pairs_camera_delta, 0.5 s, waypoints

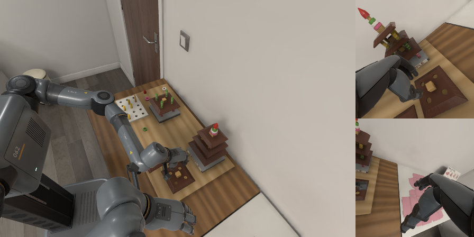R -23 282 505, -5 64 76, 100 8 0, 96, tips 17 -13 122, 29 106 123, 6 107 125, -18 107 121. L 1 220 822, -5 63 78, -84 40 -37, 36, tips 17 -20 124, 26 -73 124, 6 -73 124, -13 -40 67. Base. Camera 1664, 5 -64 -77

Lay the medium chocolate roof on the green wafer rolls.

R: position x=+0 y=+0 z=+0 | L: position x=+6 y=+30 z=+0 rotation rx=-0.2 ry=+1.9 rz=+1.7 grip=-1 thumb thumb_x=+0 thumb_y=-1 thumb_z=+0 index index_x=+0 index_y=+0 index_z=+0 middle middle_x=+0 middle_y=+0 middle_z=+0 ring ring_x=+0 ring_y=+0 ring_z=+0
